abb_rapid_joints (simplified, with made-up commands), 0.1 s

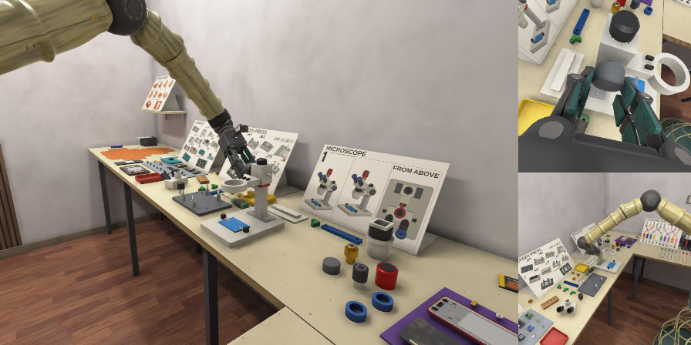R joints 123 -8 18 70 -54 -80 -46, 893 -136 167, 0 -70 -71, -100 2 -2, 40. Torso joints 553. Base. Camera 299 -826 393, 66 70 -25, 73 -68 2
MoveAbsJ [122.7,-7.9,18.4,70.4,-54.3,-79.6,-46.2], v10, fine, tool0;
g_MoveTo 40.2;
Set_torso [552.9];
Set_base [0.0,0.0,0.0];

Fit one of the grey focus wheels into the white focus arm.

MoveAbsJ [122.9,-7.5,18.1,70.8,-54.5,-79.2,-46.3], v20, fine, tool0;
g_MoveTo 27.9;
